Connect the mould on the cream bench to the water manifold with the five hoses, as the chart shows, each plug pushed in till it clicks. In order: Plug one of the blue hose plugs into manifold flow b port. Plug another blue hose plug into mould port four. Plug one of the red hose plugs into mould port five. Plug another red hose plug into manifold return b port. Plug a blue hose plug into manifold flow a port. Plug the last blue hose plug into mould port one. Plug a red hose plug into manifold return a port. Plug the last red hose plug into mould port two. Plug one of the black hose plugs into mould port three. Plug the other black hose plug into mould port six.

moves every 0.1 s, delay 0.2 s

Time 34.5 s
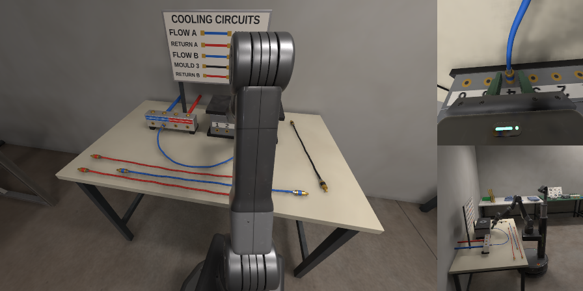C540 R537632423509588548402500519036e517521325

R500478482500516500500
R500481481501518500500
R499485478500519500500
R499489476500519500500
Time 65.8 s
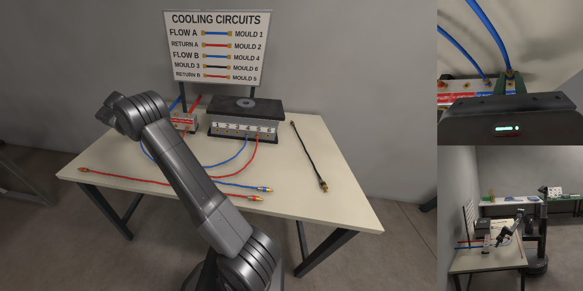C540 R403629436508587549401500516017e453556339

R501502502
hold
hold
hold
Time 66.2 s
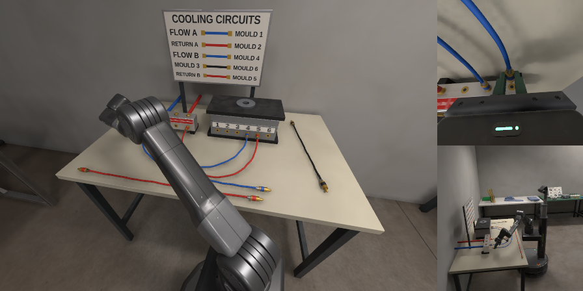C540 R403632438509587549402500518017e453558340

hold
hold
R500498498
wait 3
R501499502500501501500
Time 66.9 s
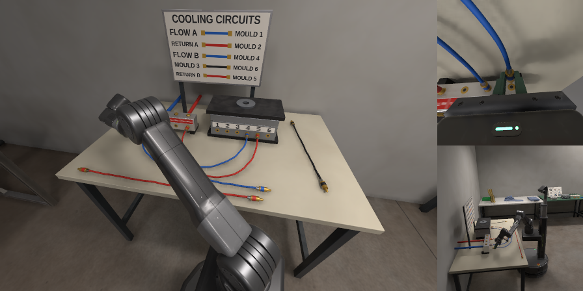C540 R403632438509587549402500518017e453557340

R502499505
R503499509
R503498510499500500500
R503498510
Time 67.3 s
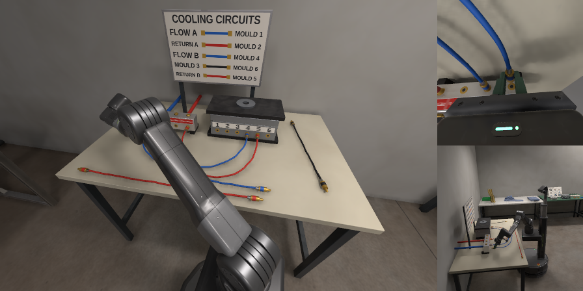C540 R403632440509587549402500519017e453559341

R503498510
R503499509
R502499507
R502498507
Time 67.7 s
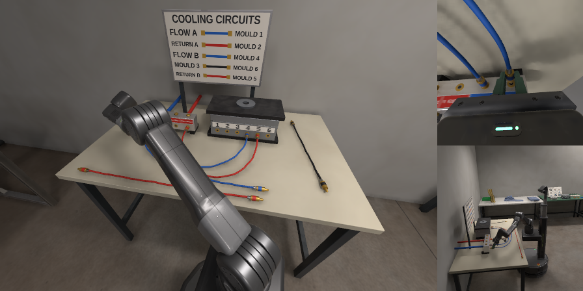C540 R404632445509587548402500519017e453562344

R502499508
R503499509
R503499510
R503499510
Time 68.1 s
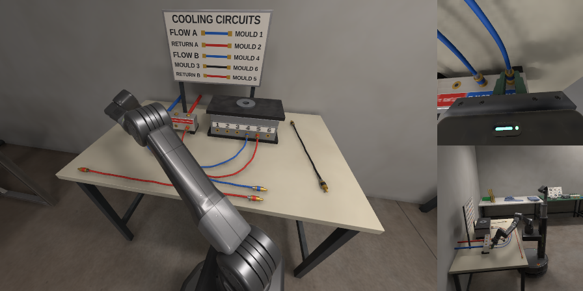C540 R405632448509587548402500519017e452565347

R503499512
hold
hold
R501499504
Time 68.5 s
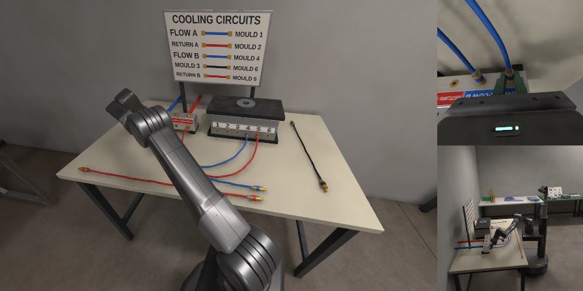C540 R405632450509588546402501519017e452568349

R501499501
R501499500
R501499498
hold
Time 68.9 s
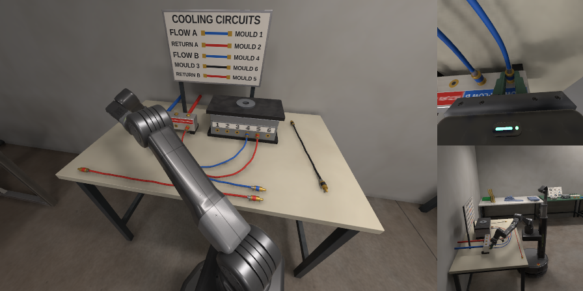C540 R405632450509588547402500519017e452566348

R501499499501500500500
hold
hold
R501499499500500500519
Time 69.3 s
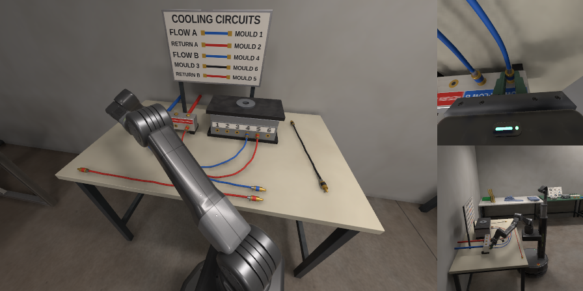C540 R405632449509587548402500519017e452566347

hold
hold
hold
hold
hold
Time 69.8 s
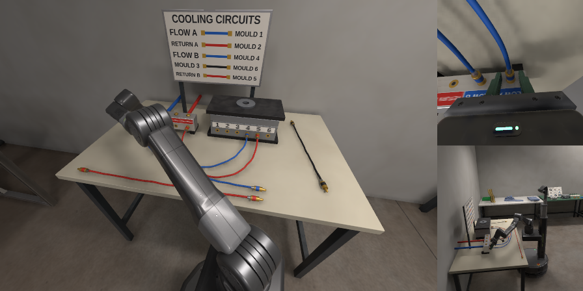C540 R405632449509587548402500519036e452566347

R500493495
R499483489
R501472481500502500500
R506465473500506500500
R517469467500510500500
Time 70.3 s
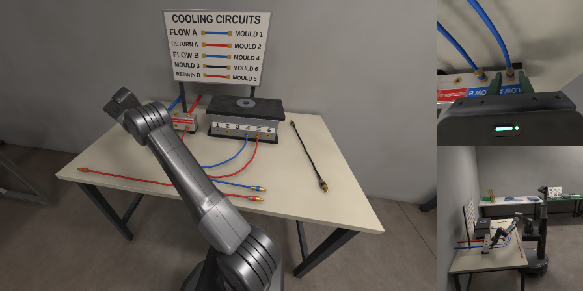C540 R405626445510587548402500520036e453561344

R532481465500513500500
R543493465500516500500
R548499466500517500500
R549501466500518500500
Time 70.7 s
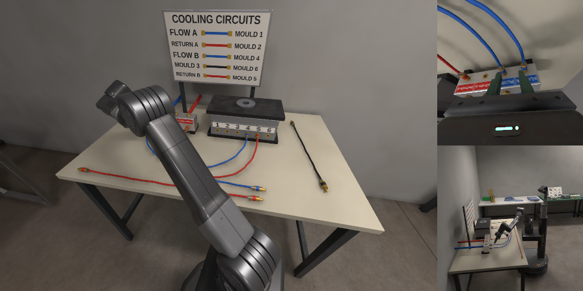C540 R416617431518587546407499537036e461545334

R550501467500518500500
R550501467499518500500
R550502467499518500500
R549502467500518499500
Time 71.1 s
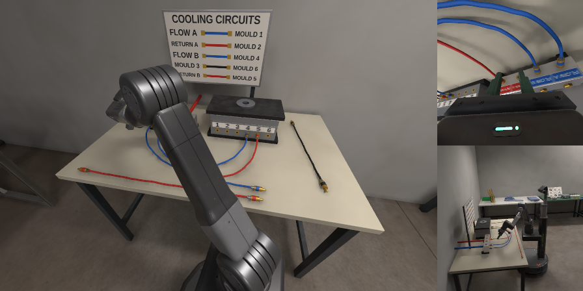C540 R437618417529587540420499560036e471533326

R549501466500518499500
R549501466499518500500
R550502466499518500500
R549502466500517499500
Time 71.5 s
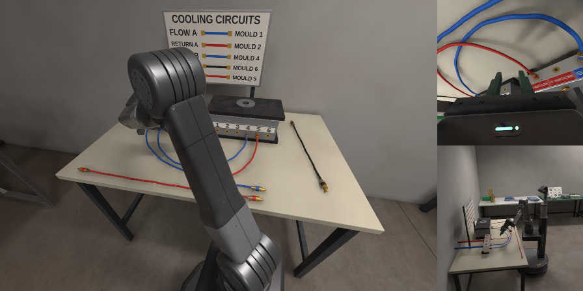C540 R458619403538587531438499578036e481525318

R548501466500517499500
R548501466499518500500
R549502466499518500500
R548502466500518500500
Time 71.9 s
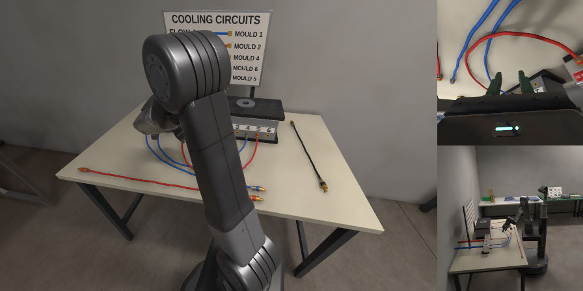C540 R478620389545587520460500591036e491519311

R548501466500518500500
R548501466500518500500
R548501466499517499500
R547502466499517499500
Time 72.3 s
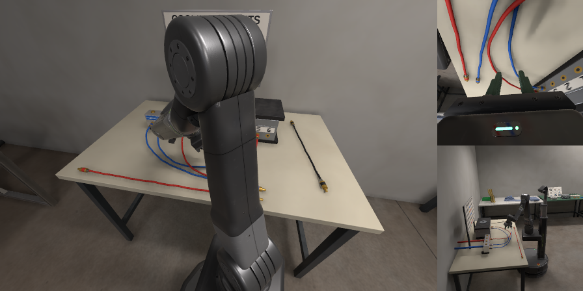C540 R498621374549587508485499599036e501515303

R546504466500518500500
R546507467500517500500
R545511468500515500500
R540513471499512500500
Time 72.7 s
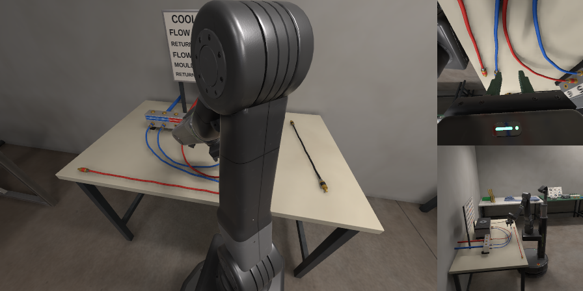C540 R518623360549587495510500599036e510512296

R534514475499508499500
R526512482500504499500
R517508488500502500500
R509504493500501500500
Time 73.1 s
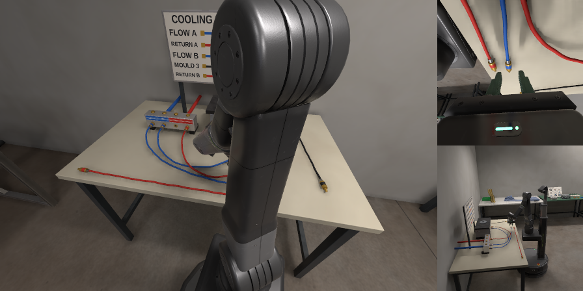C540 R533628349548587488523500597036e513512293

R504502497
hold
hold
hold
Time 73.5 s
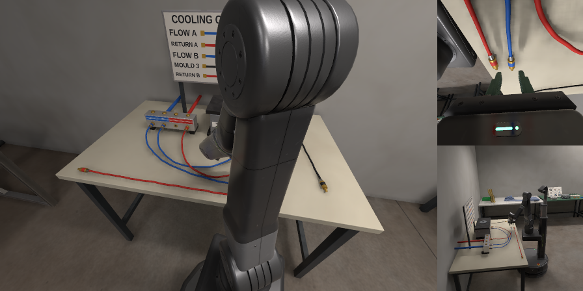C540 R535629347548587488524500597036e514511293

hold
R500500501
hold
R500501501
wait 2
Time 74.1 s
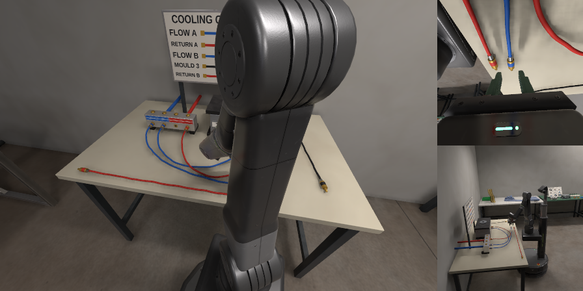C540 R535630348548587488524500597036e514512293

hold
R505509500
R510518500
R511523499
R509522499
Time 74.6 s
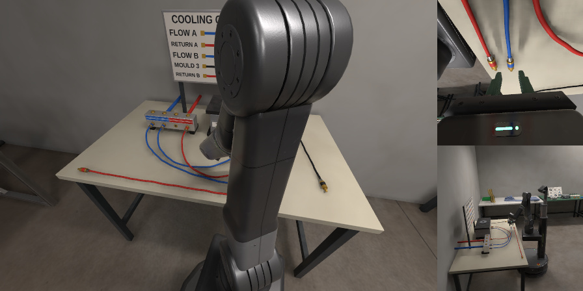C540 R537632348548587488524500597036e513512297

R506518499
R503513499
R501506499
hold
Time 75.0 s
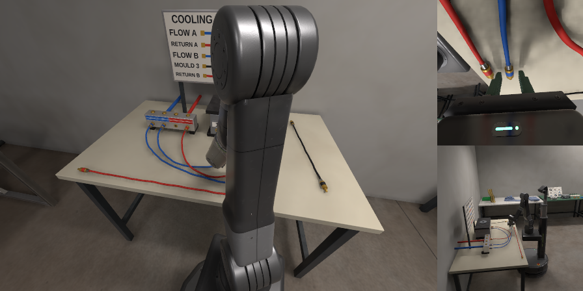C540 R540641348548587488524500597036e511514305

hold
R501500500
R501500500500500500464
hold
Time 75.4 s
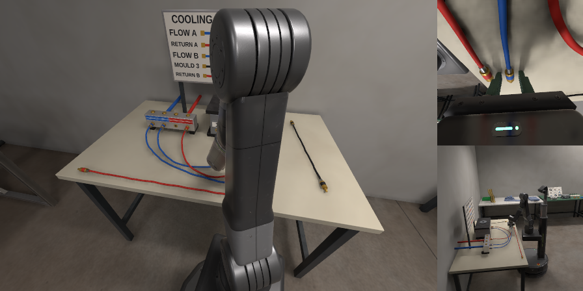C540 R540642348548587488524500597036e511514306

hold
hold
hold
hold
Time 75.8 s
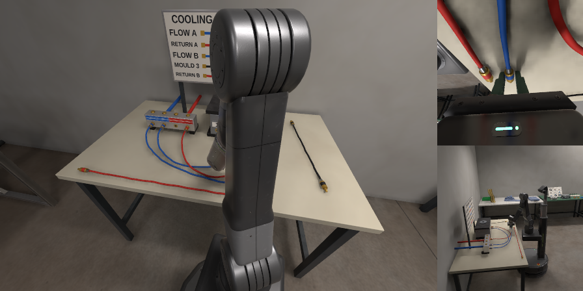C540 R540642348548587488524500597018e511514306

R500498500
R499489501500499500500
R497478504500497500500
R493471511500491500500
R489470518500485500500
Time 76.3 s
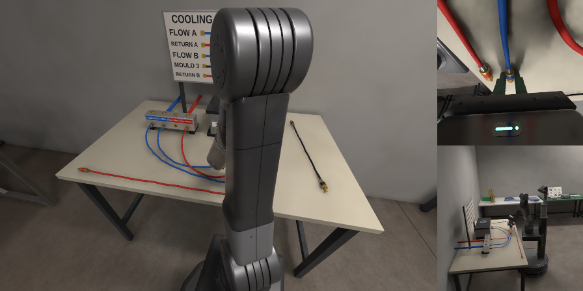C540 R540639348548587489523500597018e512513301

R487473522500483499500
R486478524500482499500
R484484526500481500500
R482489527500481501500
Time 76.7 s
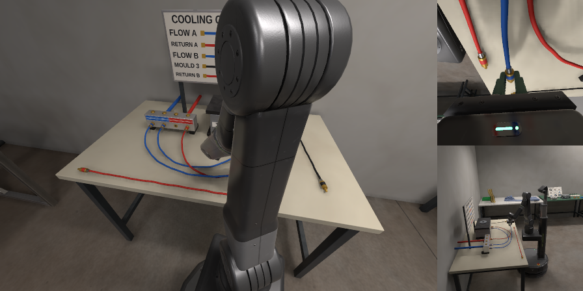C540 R535627356550586499502500600018e514511293

R481494528501481500500
R481497529501482500500
R481499529500482500500
R481499529500481501500
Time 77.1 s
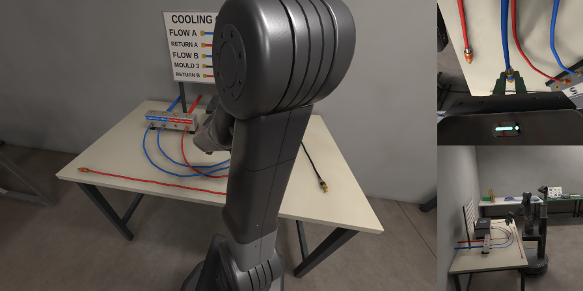C540 R527623368549586513474500597018e512512294

R481500529500481501500
R480499529500481500500
R480500529500481500500
R480500528501482500500
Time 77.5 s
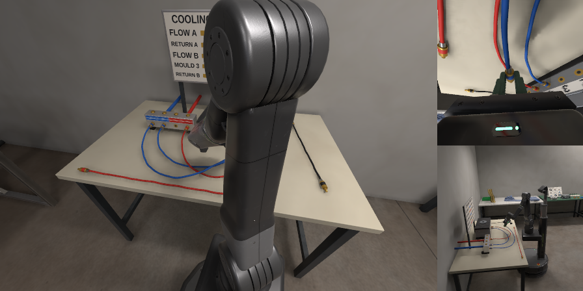C540 R519623381543587525449500586018e510513299

R480499528501482501500
R480499528500481501500
R480499528500481500500
R480500527500481500500
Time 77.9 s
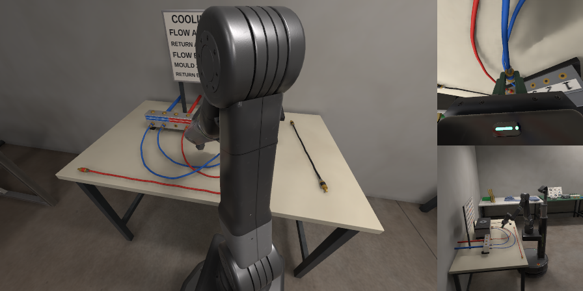C540 R510623393534587536427500569018e507514304

R479500528500482501500
R480500528500482501500
R482503527501482500500
R485507526501482500500
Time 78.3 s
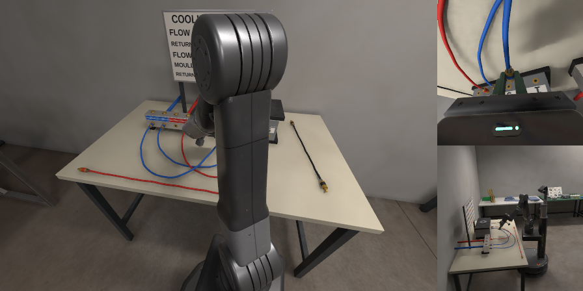C540 R501623405523587544411500546018e505516311

R490513525500485500500
R495516522500489500500
R498515515500493500500
R500511509
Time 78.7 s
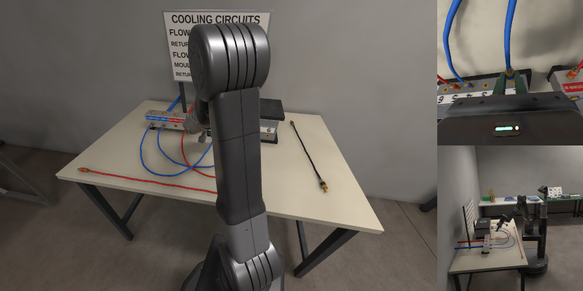C540 R496628417512587548403501524018e502519320

hold
R501501500
hold
hold
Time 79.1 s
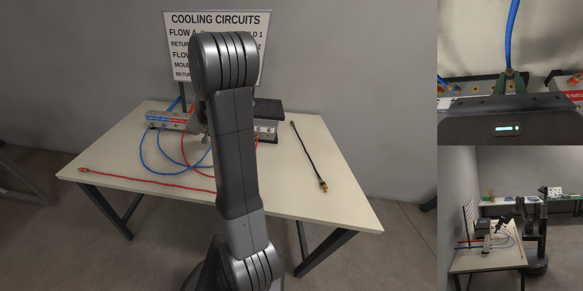C540 R495632420510587549402501520018e501521323

hold
hold
R501499498
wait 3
R502499502500500501500
R503499506
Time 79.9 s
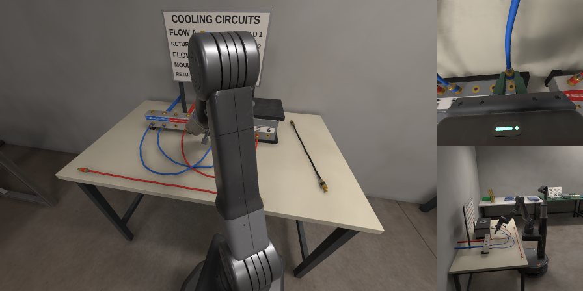C540 R495632420510587549402501520018e502521323

R503499510
R503499511
R503499511
R503499510
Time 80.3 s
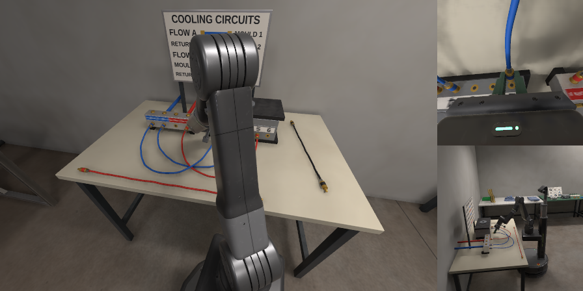C540 R496632424510587549402500520018e502522326

R503499508
R503499508
R502499508
R502499508
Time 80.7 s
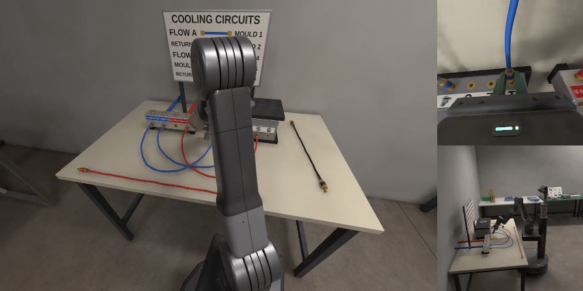C540 R497632428510587549402500520018e502524329

R502498508500500500500
R503498510
R503498510
R503498511
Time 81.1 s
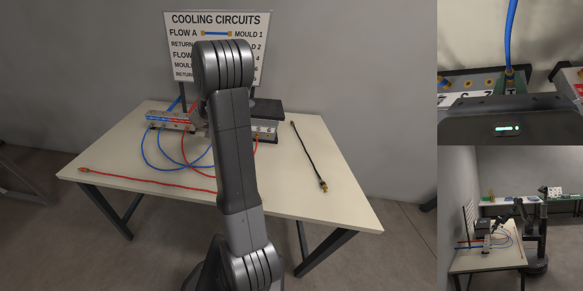C540 R498632431509587548402500520018e501525331

hold
R503499508502500500500
R502498503
R501498501
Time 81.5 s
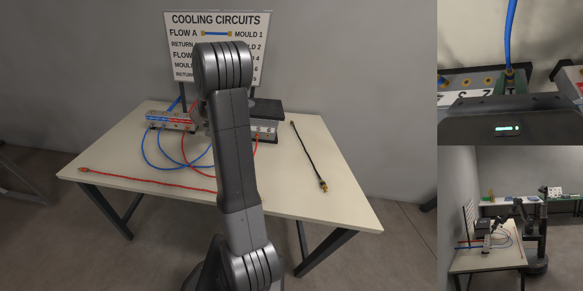C540 R498632433509588547402500519018e501525333

R501498498
R501498497
R501498497
hold
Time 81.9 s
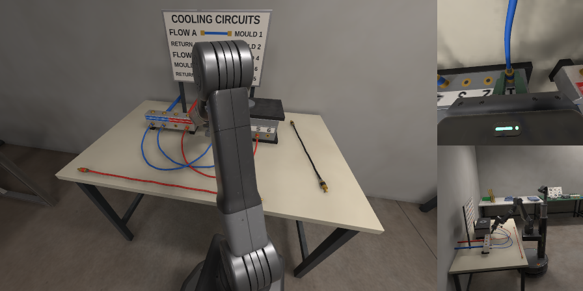C540 R498632432509587548402500519018e501525331

hold
R501498497500500500518
hold
hold
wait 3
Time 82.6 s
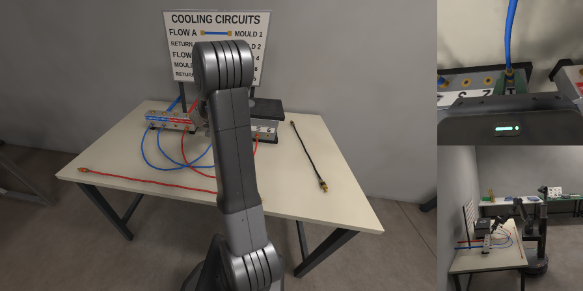C540 R498632432509587548402500519034e501525331

R500494496
R499484489
R494473481500497500500
R486466475500494500500
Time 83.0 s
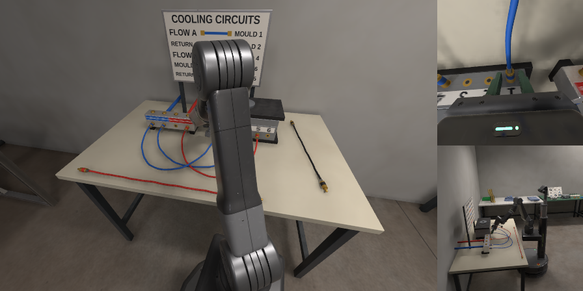C540 R498630430509587548402500519036e502523328

R474469473500490500500
R460482475500486500500
R450493478500483500500
R445499480500482500500
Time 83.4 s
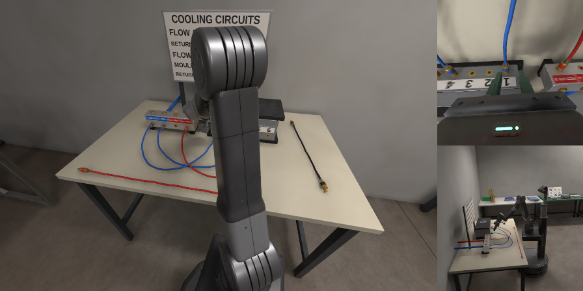C540 R489618421504587549400500508036e503518315

R444501480500482501500
R445502480500481501500
R445501480500481500500
R444501480500482500500
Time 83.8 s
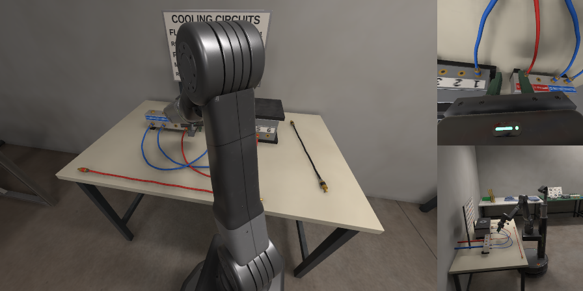C540 R466617412491587549402500482036e498517311

R444502480500482501500
R445502479500482501500
R445501479500481501500
R445501480500481501500
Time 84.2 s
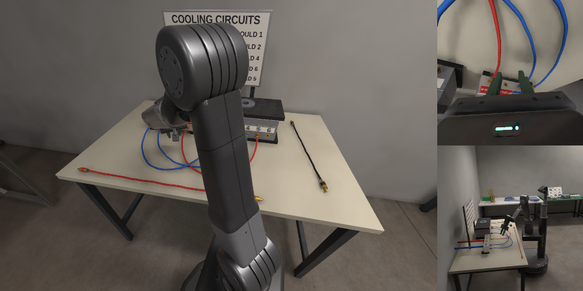C540 R442618404478587545410500456036e492518310

R445501480500482501500
R445501479500482500500
R445501479500482500500
R446501479500482501500
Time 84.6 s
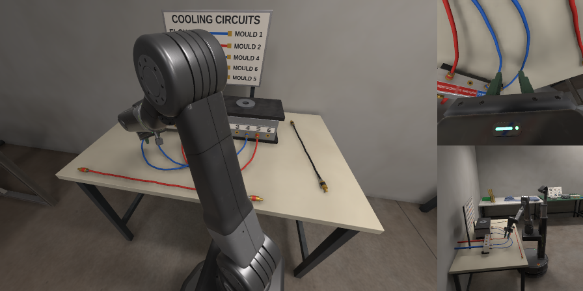C540 R418619395467587538425500434036e484521310

R446501479500481501500
R446501479500481501500
R446502479500482501500
R446504479500482500500
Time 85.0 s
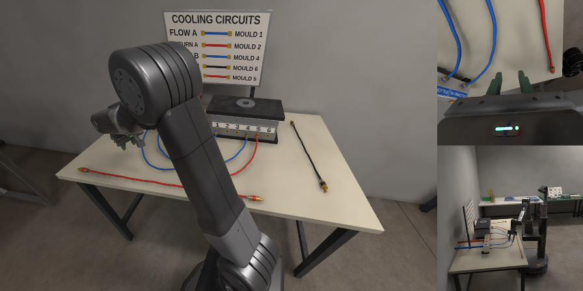C540 R395620386458587527446500416036e474525311

R447506479500483500500
R449510480500484501500
R454512482500486501500
R461513485500490501500
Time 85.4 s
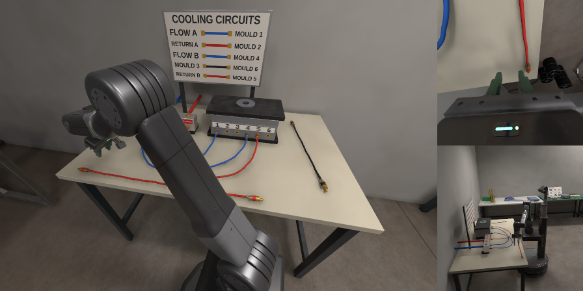C540 R371622377453587516469501405036e461533313

R471511489500495501500
R481508492
R490504496
hold
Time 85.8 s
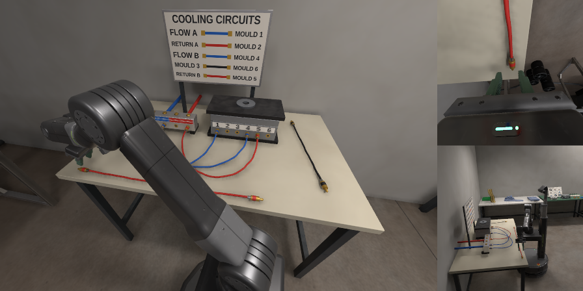C540 R356628372451586510481501402036e452540314

hold
R501499500
hold
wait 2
R501499501
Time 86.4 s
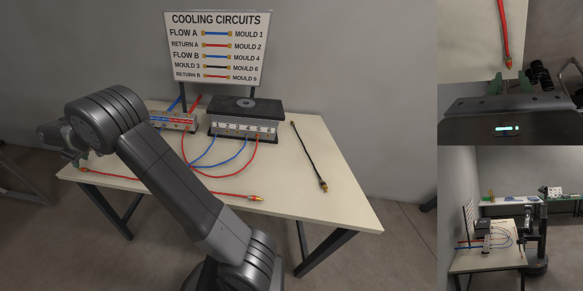C540 R354629371450586510481500402036e452541314

hold
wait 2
R497510501
R494520502499500499500
R492526502
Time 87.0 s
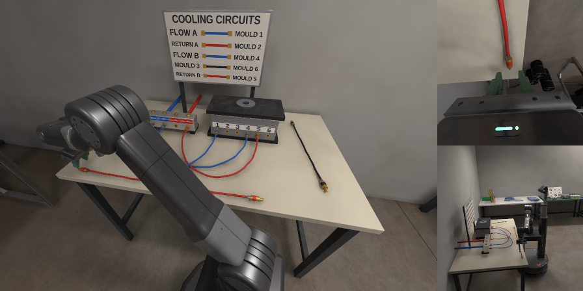C540 R354629372450586510481500402036e451542314

R493524502
R496519501
R498513500
R500506500
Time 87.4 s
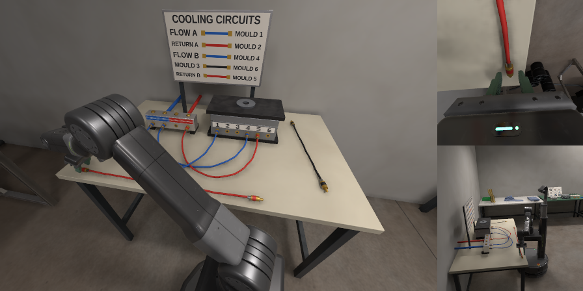C540 R351639372451587509481500402036e446548317

hold
R501499500
hold
R500499499500500500464
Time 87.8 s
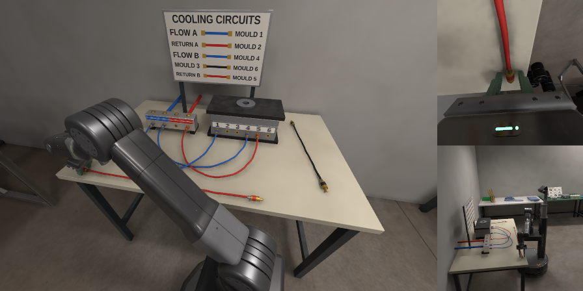C540 R350642373451587509481500402036e445549317

hold
R501499500
hold
hold
hold
